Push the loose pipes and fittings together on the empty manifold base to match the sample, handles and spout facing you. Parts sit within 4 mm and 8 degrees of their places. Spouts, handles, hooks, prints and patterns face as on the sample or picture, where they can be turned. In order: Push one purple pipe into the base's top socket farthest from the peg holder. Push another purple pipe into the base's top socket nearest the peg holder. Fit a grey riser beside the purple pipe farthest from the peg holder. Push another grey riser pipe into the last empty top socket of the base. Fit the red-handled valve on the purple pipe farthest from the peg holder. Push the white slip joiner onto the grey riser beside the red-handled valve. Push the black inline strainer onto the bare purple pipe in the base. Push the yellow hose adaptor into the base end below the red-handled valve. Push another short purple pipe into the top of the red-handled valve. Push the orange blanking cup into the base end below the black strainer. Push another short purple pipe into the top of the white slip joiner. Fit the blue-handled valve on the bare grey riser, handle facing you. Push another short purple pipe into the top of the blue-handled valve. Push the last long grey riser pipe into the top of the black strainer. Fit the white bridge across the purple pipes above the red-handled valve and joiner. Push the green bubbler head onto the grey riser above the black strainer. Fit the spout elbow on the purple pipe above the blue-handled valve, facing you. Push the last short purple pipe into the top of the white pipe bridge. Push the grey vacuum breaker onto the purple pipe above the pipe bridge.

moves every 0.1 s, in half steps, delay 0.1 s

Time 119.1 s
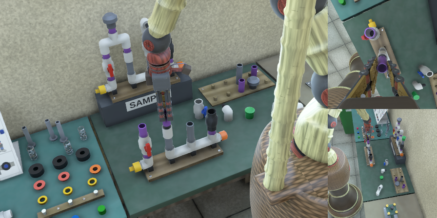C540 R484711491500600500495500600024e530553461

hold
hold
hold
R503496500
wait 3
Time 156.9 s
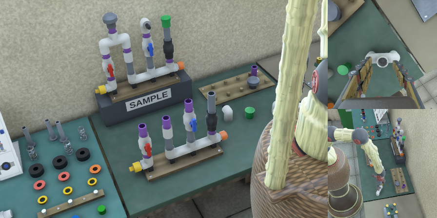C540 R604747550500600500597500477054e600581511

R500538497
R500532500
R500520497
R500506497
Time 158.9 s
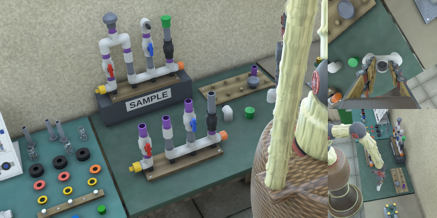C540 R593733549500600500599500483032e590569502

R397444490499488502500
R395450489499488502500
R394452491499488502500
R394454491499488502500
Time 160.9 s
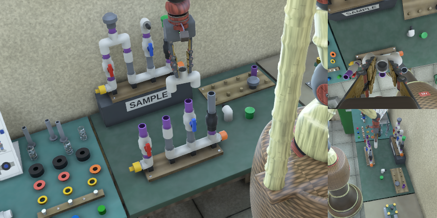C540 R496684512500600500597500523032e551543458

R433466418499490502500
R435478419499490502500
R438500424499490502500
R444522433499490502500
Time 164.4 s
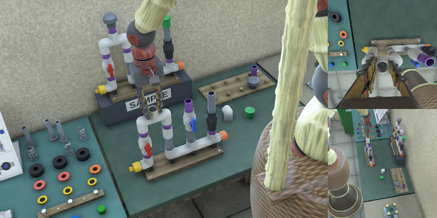C540 R474704487500600500593500538032e532554455

hold
hold
hold
R503498500
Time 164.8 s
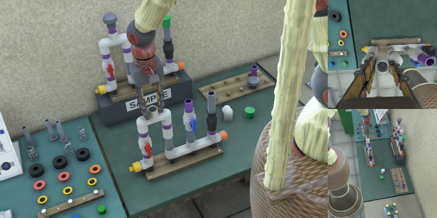C540 R474703487500600499593500538047e532554455

hold
hold
R502494497
R502480497
R503462500502500501510
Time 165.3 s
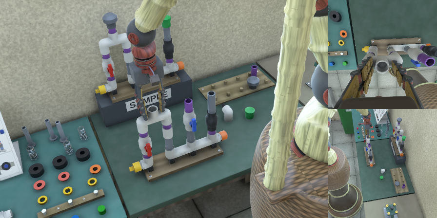C540 R474703487500600499593500538050e533553454

R509444509
R521438519
R542460545
R562494568
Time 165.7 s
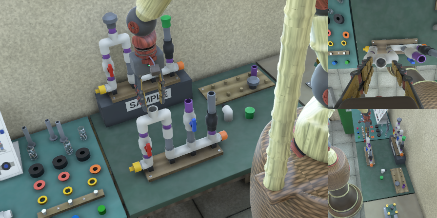C540 R476692489499600500593501538053e540547453

R574526582
R573540584
R572548578
R569552576
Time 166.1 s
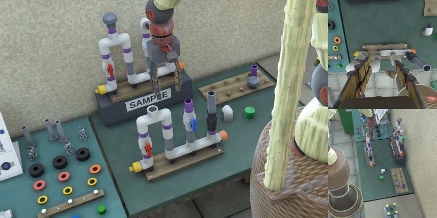C540 R490697506500600499593501538060e544550463

R574554572
R575554570
R580556567
R582556561501502498500
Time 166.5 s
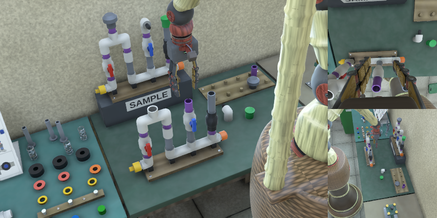C540 R505708520500600499593501538060e547556475

R584556557
R588556553
R593556549
R595556546
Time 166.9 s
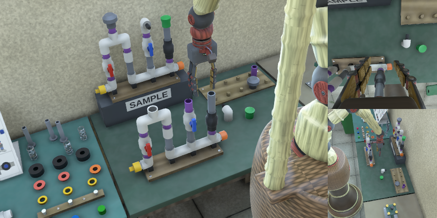C540 R522720532500600498593501537060e552563487

R597556539
R597556537
R593554534
R590556529
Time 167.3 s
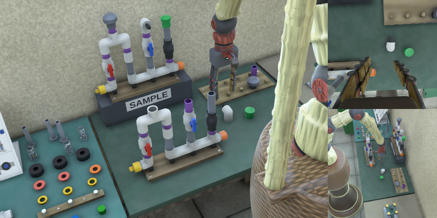C540 R542731540500600499593501537060e561570497

R585560526
R578562526
R567564523
R556566518
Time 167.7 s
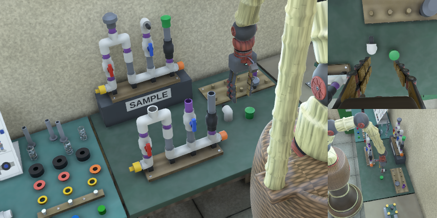C540 R558743546500600499593501537060e570580507

R539562511503500500500
R523554506
R509532501
hold
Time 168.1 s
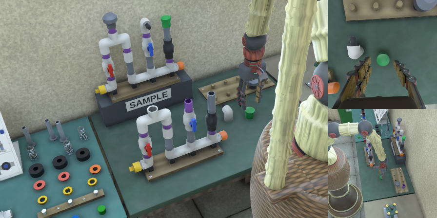C540 R566755548500600499593500537060e573589512

hold
hold
R501500498
hold
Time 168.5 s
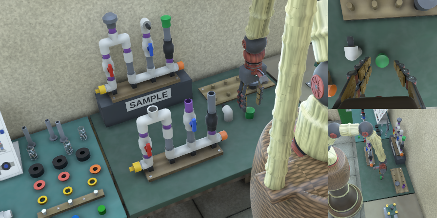C540 R566756548500600500593500537060e573589512

hold
R500500497
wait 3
R501514498
R501530498500500500487
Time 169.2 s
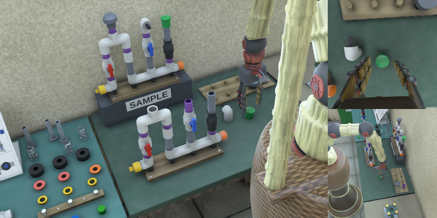C540 R565757548500600500593500537060e572590513

R500542497
R500536500
R500522497
R501506498
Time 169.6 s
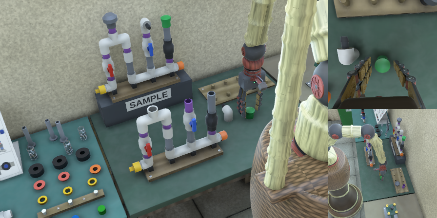C540 R565764548500600499593500537053e572596515

hold
R501498498500500500460
R500500500500500500460
R500500500500500500460
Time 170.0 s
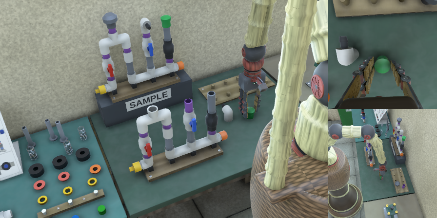C540 R565764548500600499593500537038e572596515

R501498498500500500490
R501498498500500500490
R501498498500500500490
R500496500
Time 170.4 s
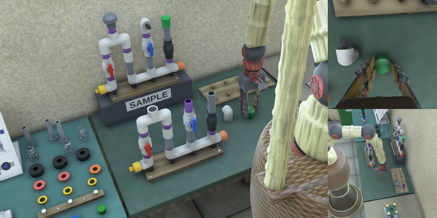C540 R565764548500600499593500537037e572596515

R501482498
R501462498
R501438498
R500420497
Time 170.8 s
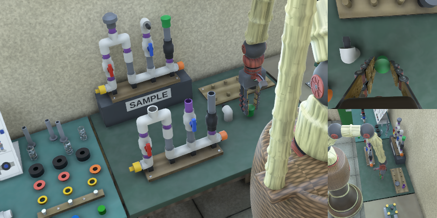C540 R566758548500600500593500537037e572590513

R498402496
R494392491
R488386486
R481388479
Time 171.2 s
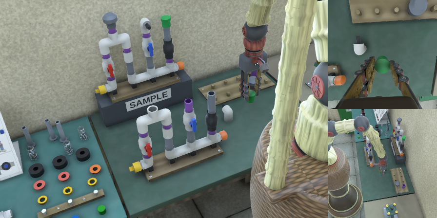C540 R564737547500600500593500537037e573573502

R472392470
R465398460
R455406453
R449412447500498500500
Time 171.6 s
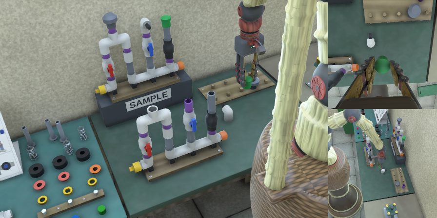C540 R557716540500600500593500537037e571557487

R442422439
R437428433
R434436431497500500500
R432440430
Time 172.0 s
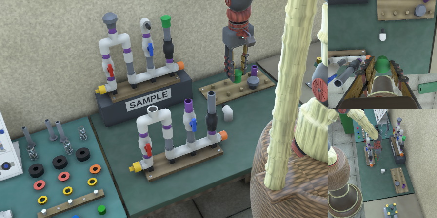C540 R546702529501600501593499537037e569549475

R432448430
R434456431
R435468432
R440482436
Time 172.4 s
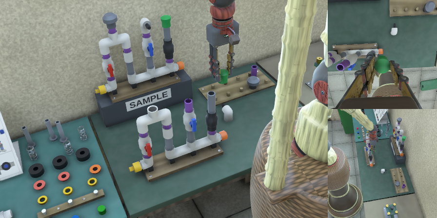C540 R532692516501600501593499538037e566542461

R454506450499498502500
R473526469
R489526485
hold
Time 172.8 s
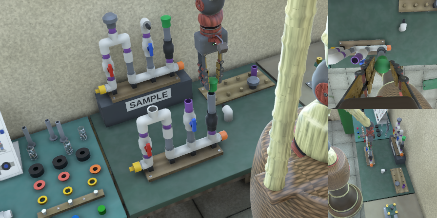C540 R523695507501600500592499538037e562542457

R501500498499500502500
hold
hold
R503506500
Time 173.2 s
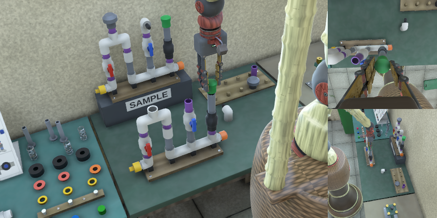C540 R523695507500600499592500538037e562543458

R504514498
R504520498
R504522498
R504524498
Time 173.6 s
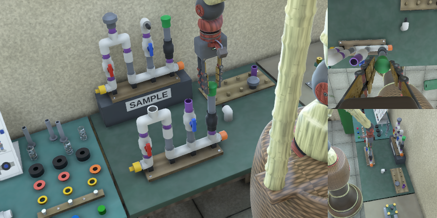C540 R523699507500600499592500538037e560544460

R505530496
R503536495
R505540493
R505530493
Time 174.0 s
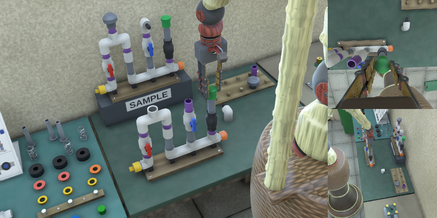C540 R523703507500600500592500538038e558546462

hold
hold
R503510495
R502500497498500499518
R502498497
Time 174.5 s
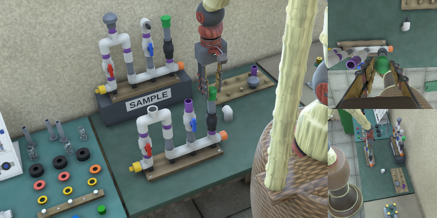C540 R523703507500600500592500538037e558546462

hold
hold
R504498498
hold
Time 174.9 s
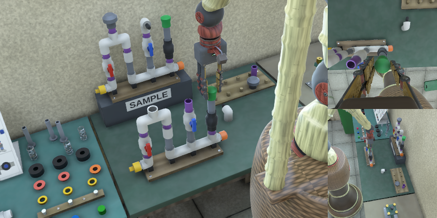C540 R523703507500600500592500538049e558546462

hold
hold
R503496500
R503480500
R503462500
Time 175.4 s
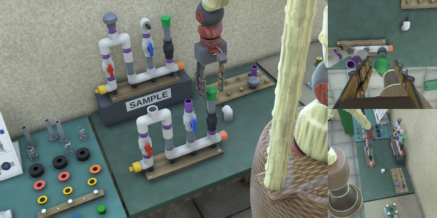C540 R523702507500600499592500538055e559546461

R507442505
R512438518
R527462551500502500500
R542500579
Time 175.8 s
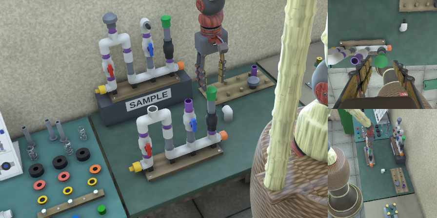C540 R524691509500600500592500538055e564541457

R549536594498502499500
R548554591500502500500
R545566581
R541570573503502500500
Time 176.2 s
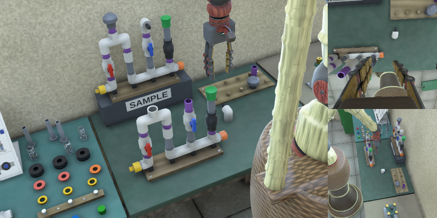C540 R534698528500600498593501537055e564549473

R534578563503502500500
R529582552
R524586542503502500500
R520586534
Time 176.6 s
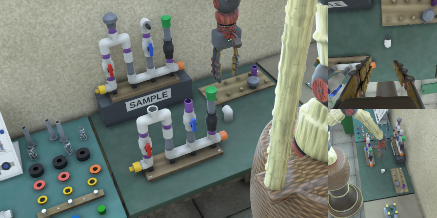C540 R540714540500600498593501536055e563560488

R515586523
R513584516
R509582511502502501500
R507580507
